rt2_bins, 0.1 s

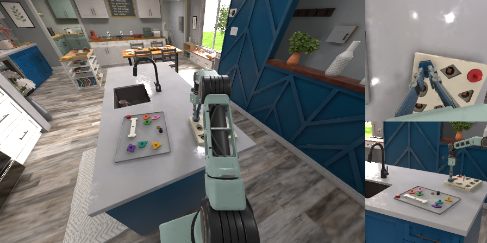R 655 -177 79, 0 -1 -100, 36 -93 1, 14. Base. Head -16 41. Camera 1 112 629, 73 -20 -65, -27 -96 0

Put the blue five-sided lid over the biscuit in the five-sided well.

0 128 128 124 128 128 128 255 128 128 128 128 128
